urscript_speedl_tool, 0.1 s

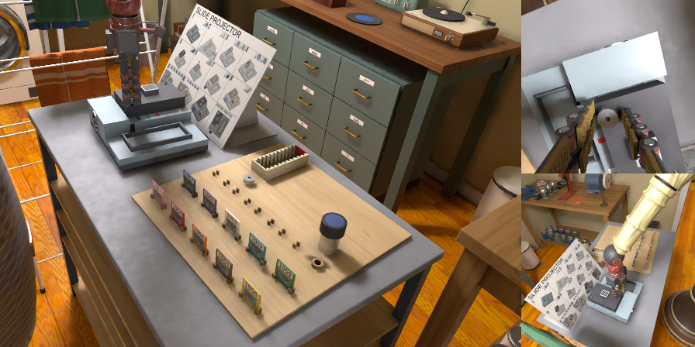R -284 542 1070, 1 100 -1, -31 1 95, 36. Base. Camera 671, 6 58 81, 100 -10 0

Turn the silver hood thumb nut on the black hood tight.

speedl(in_tool([0.000, 0.000, 0.000, 0.01, -0.06, -1.79]), a=5)
rq_move(228)
set_base([0.000, 0.000, 0.00])
